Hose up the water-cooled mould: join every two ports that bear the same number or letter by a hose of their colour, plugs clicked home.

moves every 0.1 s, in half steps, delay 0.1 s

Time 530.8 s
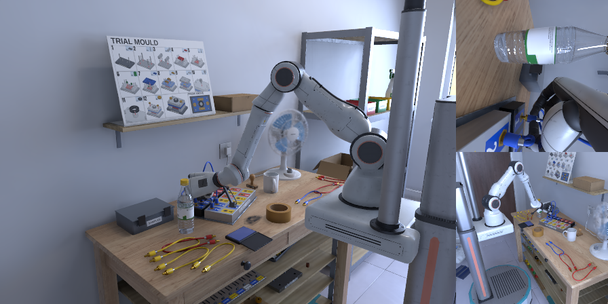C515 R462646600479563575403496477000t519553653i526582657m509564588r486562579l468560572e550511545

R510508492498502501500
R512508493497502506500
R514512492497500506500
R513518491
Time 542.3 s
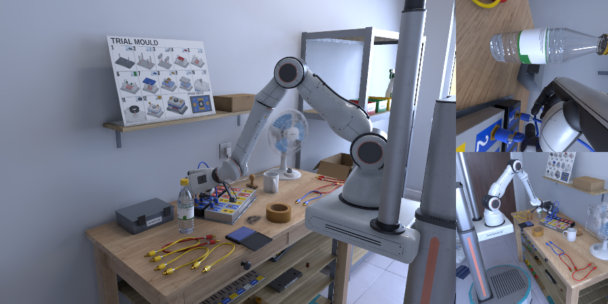C515 R463643600482564575403500477010t524544655i525589657m509562605r486557598l470555585e553508543

R499500507t500504500i500495500r500500496
Rt500504500i501495500
Ri501494500
Rt500503500i501494500
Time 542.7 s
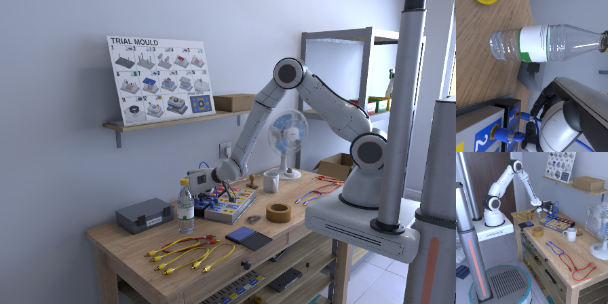C515 R462643601482564575403500477002t524549655i526584657m509562605r486557594l470555585e553508544

Rt500503500i500494500
Rt500504500i500500499
Rt501505497i501493496r500500499l500500499
Rt503517491i504481489m500500496r500501496l501501497
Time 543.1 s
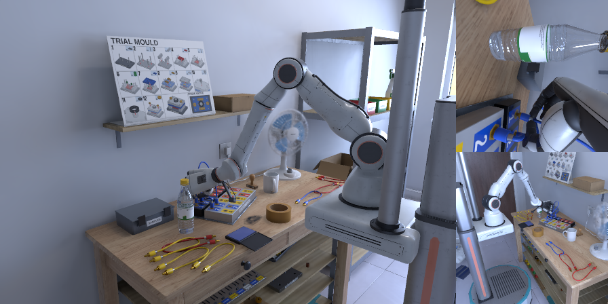C515 R462643601482564575403500477000t524552655i526581657m509562605r486557594l470555585e553508544

R503500501t504526484i506472482r500500496l501501496
Rt504529482i506471480m500500495r500500496l501501496
Rm500500495r500500496l501501496
R504502498i506472481r500500496
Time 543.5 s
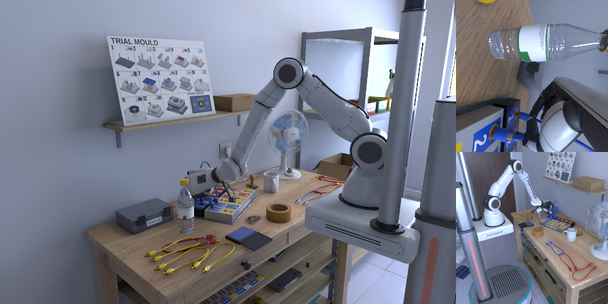C515 R462643602482564575403500477000t525553654i526577656m509562600r486557589l470556580e553508544

Rt504529482m500500496r500501496l500501497
Rm500500496r500501496l500501497
hold
Rt504530482i506471480m500500496r500501496l500501497
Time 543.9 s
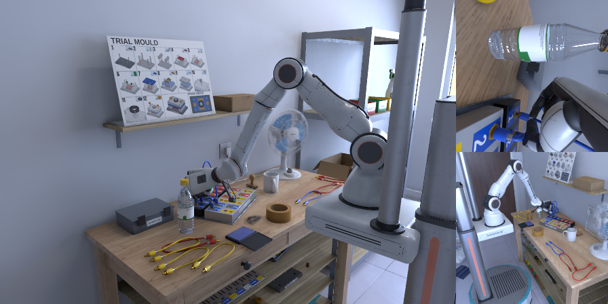C515 R462643602482564575403500477000t525553654i526577656m509562594r486558584l469558576e552508544

hold
Rm500501497r500501497l500501497
hold
Rm500502498r499502499
hold
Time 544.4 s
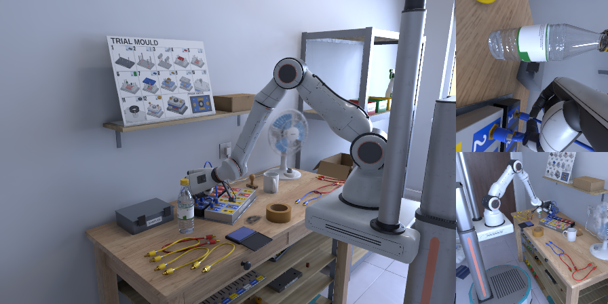C515 R462643602482564575403500477000t525553654i526577656m509564589r486560580l469559572e553508544

hold
R505506497
R506508494
R507514492
R508522489
R511528487
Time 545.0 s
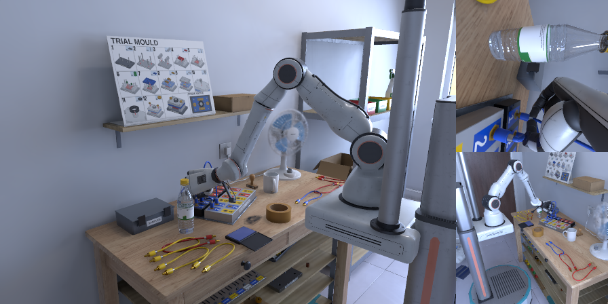C515 R462643601482563575403499477000t524554654i526577656m509564589r486560580l469559572e552508544

R514534488
R515538490
R516540491
hold
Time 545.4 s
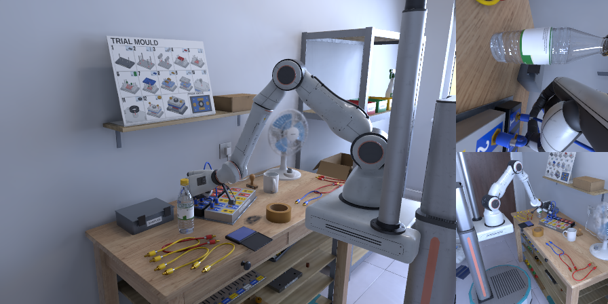C515 R461644600481563576403498477000t522555654i526577656m509564589r486560580l469559572e551510543

R518540492
hold
hold
R524540494497502499500
R528540494497502504500
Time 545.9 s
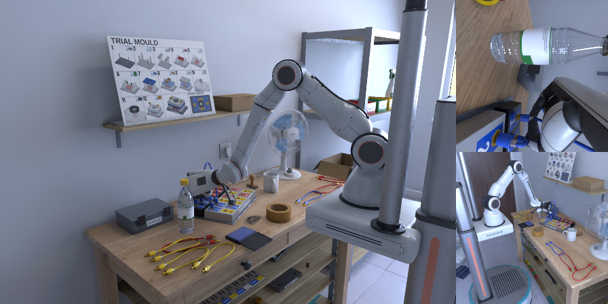C515 R461644600480563575403497477000t522555654i526577656m509564589r486560580l469559572e551510544

hold
R522536495498500496500
hold
hold
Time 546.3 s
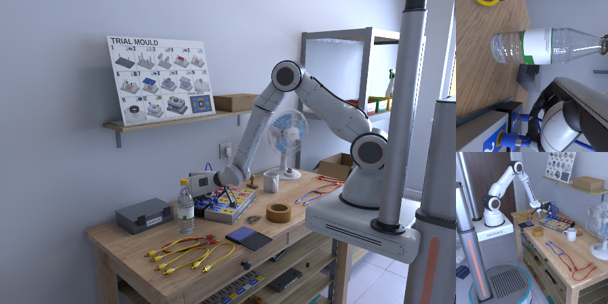C515 R462645600478563575403493477000t522555654i526577656m509564589r486560580l469559572e551510544

R515524494
R511516496
R508506498
R505498497
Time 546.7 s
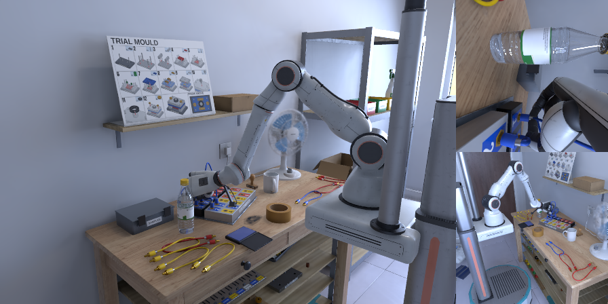C515 R462645600479563574403493478000t522555654i526577656m509564589r486560580l469559572e551510544

R505494497
R505492497
hold
hold
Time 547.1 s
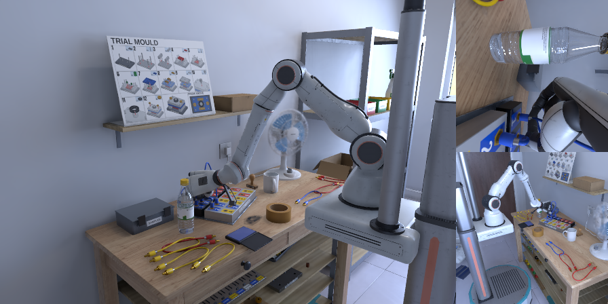C515 R462644600480564574403495478000t522555654i527577656m509564589r486560580l469559572e552509544

Rr500501499
Rt505517490i504483488m500499504r500500502l501499502
Rt502495500i499506499m500497510r501495505l501497508
Rt501478503i497524502m500498509r500495510l500498508
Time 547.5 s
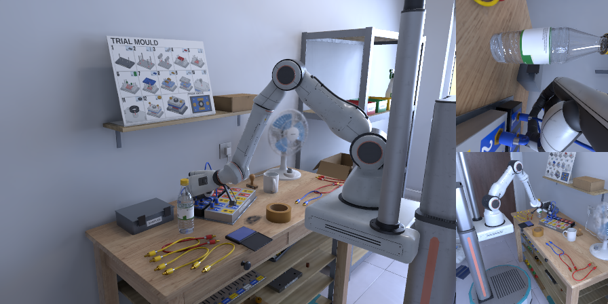C515 R462644600480563575403495478000t523554654i526577656m509563591r486560581l469558573e552509544

R504494498t500476503i497526502m500500511r500498511l501498509
Rt499477503i497519502r499502508l501499506
Rt499489500i499506500m500500506r500502507
Ri499500500r500501505
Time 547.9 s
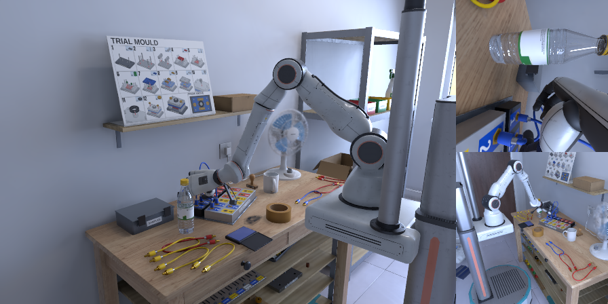C515 R462643600480563575403495477032t523529657i523603658m509562604r486557593l470556584e552509544

Ri500499500
Rt501499500
Rt501500500
Rt501501500r499500500
R503498501r500500499
R504490498t501501500
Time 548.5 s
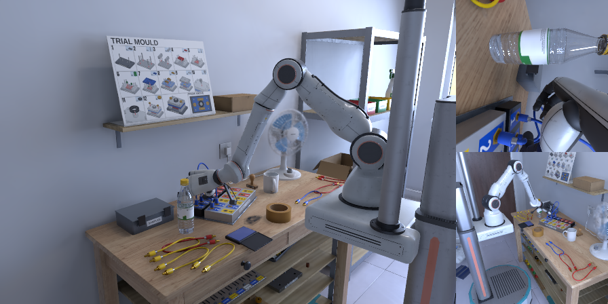C515 R462643600480564574403495477032t523529656i523602658m509562606r485557596l470555585e552509544

R504482495t501501501r500499499
R503470494500498500500r500499499
R503462496500496500500t500501500r500500498
R503450496500490500500t499501500
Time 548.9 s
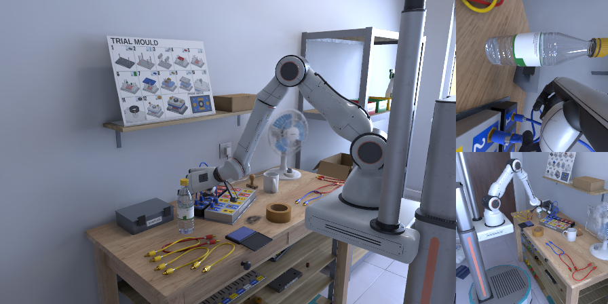C515 R463639599479563574403496476031t524530657i523602658m509562606r486557595l470555585e554506542

R504444495500484500500r500500499
R504440498498480501500
R504444500498478501500
R504444503498480501500
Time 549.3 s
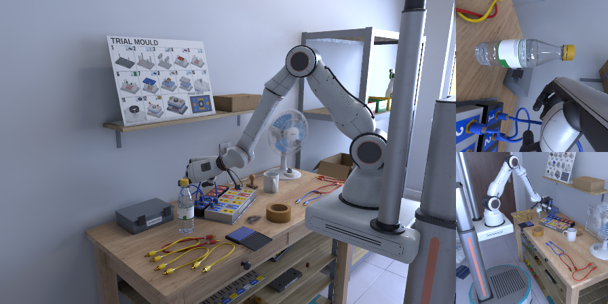C515 R462627598470563571407495465030t523531657i523602658m509562606r486557594l470555585e562499542

R504446503500482500500
R502444504500482500500
R503442505498484501500
R501432506498486501500
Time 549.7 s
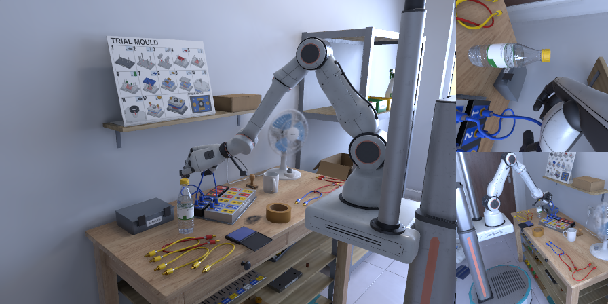C515 R462615598460563566413495451030t523531657i523602658m509562606r486557594l470555585e571493541

R502426508499488498500
R500416509
R497408511t492500499
R495422507504498500500t484500498
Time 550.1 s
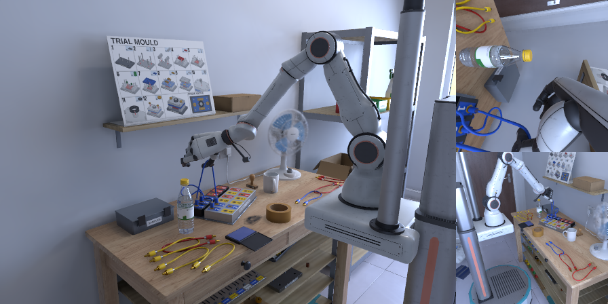C515 R462604599455564562416493446030t538530659i523602658m509562606r486557594l470555585e579488540

R504456498t486500496
Rt488500496
Rt491500497
hold
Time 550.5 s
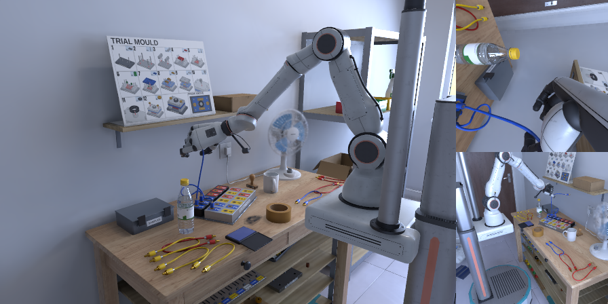C515 R461595600455563563416494446029t519531655i523602658m509562606r486557594l470555585e583486537

Rt499500500
hold
Rt501500501
Rt502499501
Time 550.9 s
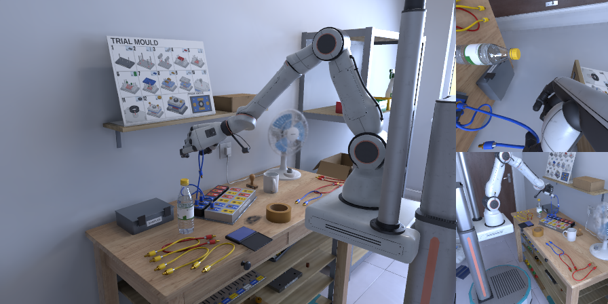C515 R461596600455563563416495446029t518531655i523602658m509562606r486557594l470555585e583486537

R502498499t503500501
hold
Rt502500500
hold
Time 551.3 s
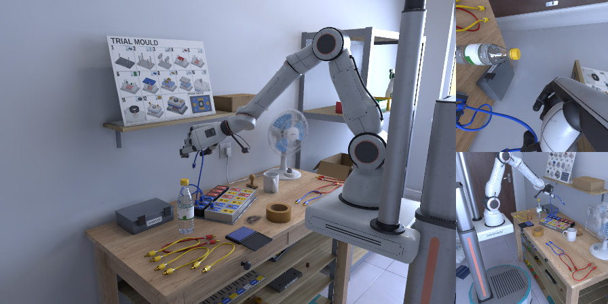C515 R461596600455563563416495445030t522531657i523602658m509562606r486557594l470555585e583486537

hold
hold
hold
hold
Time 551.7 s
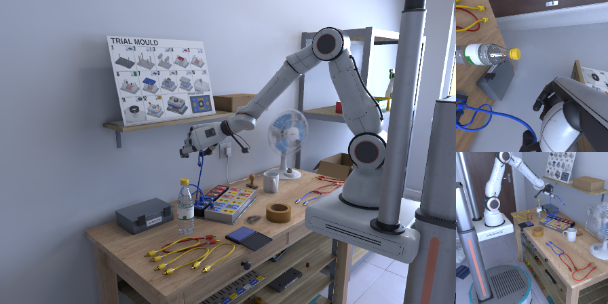C515 R461596600455563563416495445030t523531657i523602658m509562606r486557594l470555585e583486537

hold
hold
hold
hold
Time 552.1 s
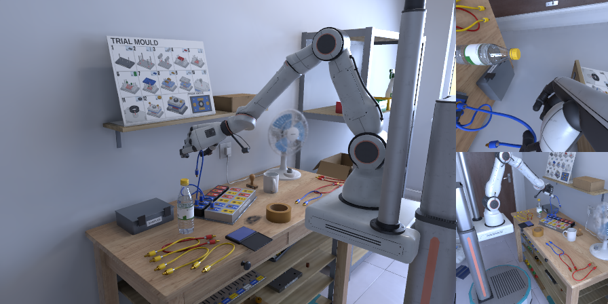C515 R461596600455563563416495445030t523531657i523602658m509562606r486557594l470555585e583486537

hold
hold
hold
hold
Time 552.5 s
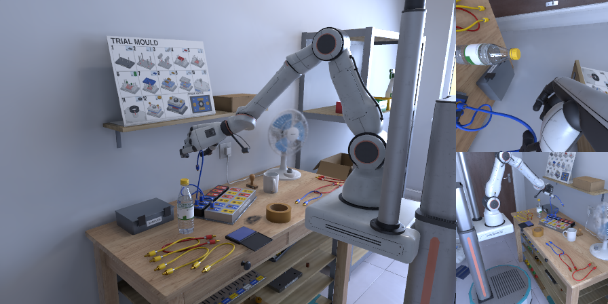C515 R461596600455563563416495445030t523531657i523602658m509562606r486557594l470555585e583486537

hold
hold
hold
hold
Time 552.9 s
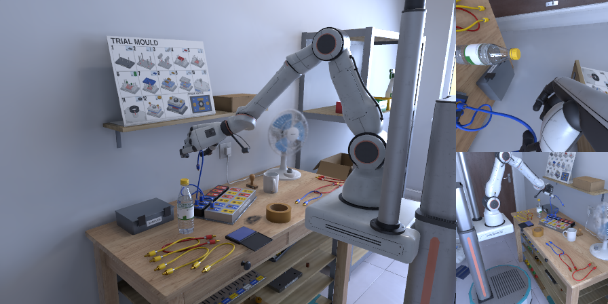C515 R461596600455563563416495445030t523531657i523602658m509562606r486557594l470555585e583486537

hold
hold
Rt499501500
hold
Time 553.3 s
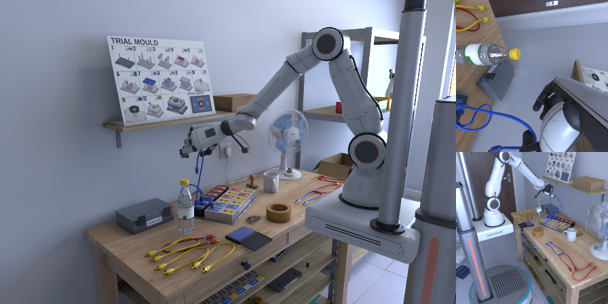C515 R461596600455563563416495445030t523531657i523602658m509562606r486557594l470555585e583486537

hold
hold
hold
hold
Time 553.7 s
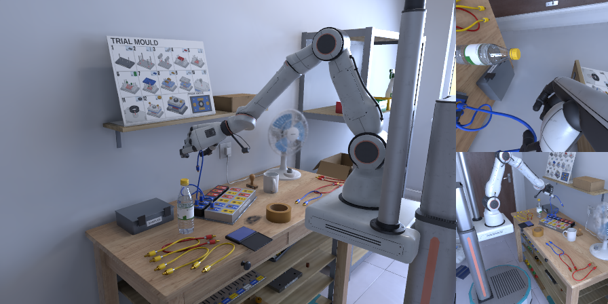C515 R461596600455563563416495445029t523532657i523602658m509562606r486557594l470555585e583486537

Rt499499499
hold
hold
hold
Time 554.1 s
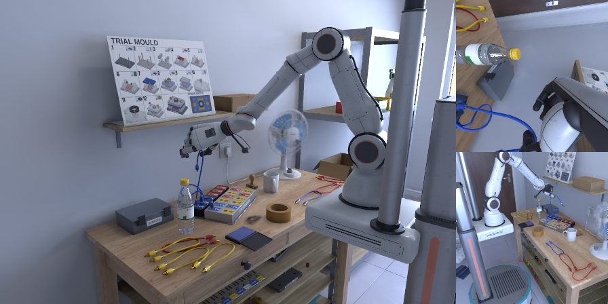C515 R461596600455563563416495445030t523531656i523602658m509562606r486557594l470555585e583486537

hold
Rt500500501
hold
hold
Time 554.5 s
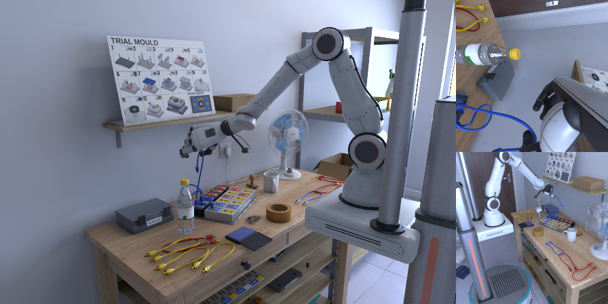C515 R461596600455563563416495445030t523531657i523602658m509562606r486557594l470555585e583486537

hold
hold
Rt499500499
hold
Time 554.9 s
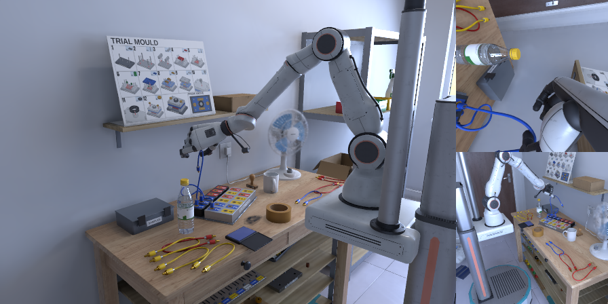C515 R461596600455563563416495445030t523531657i523602658m509562606r486557594l470555585e583486537

hold
hold
hold
hold
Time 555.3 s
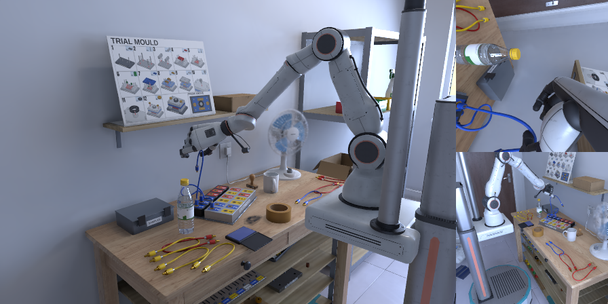C515 R461596600455563563416495445030t523531656i523602658m509562606r486557594l470555585e583486537

hold
hold
Rt499501500
hold
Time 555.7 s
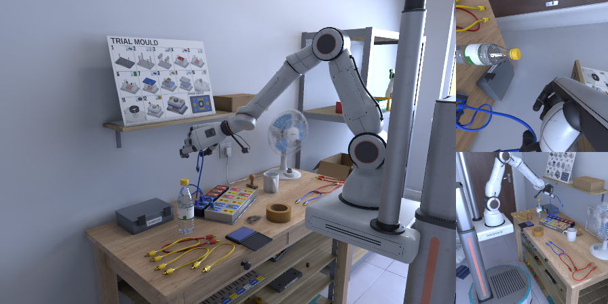C515 R461596600455563563416495445030t523531656i523602658m509562606r486557594l470555585e583486537

hold
hold
Rt499500500
hold
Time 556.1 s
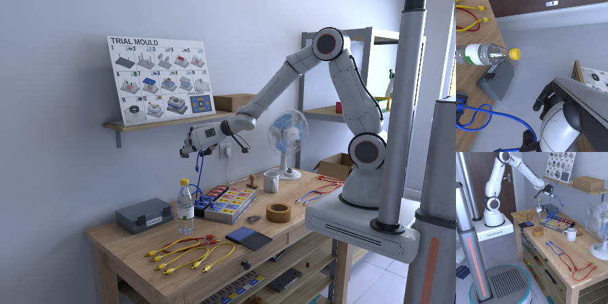C515 R461596600455563563416495445029t523532656i523602658m509562606r486557594l470555585e583486537

hold
Rt499499500
hold
hold
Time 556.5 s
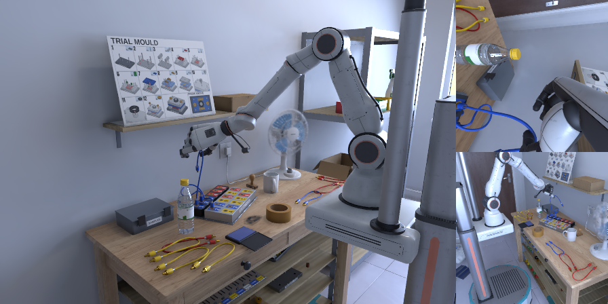C515 R461596600455563563416495445029t523531657i523602658m509562606r486557594l470555585e583486537

Rt500502498i501498499
Rt501505498i501495499
Ri501495499
hold
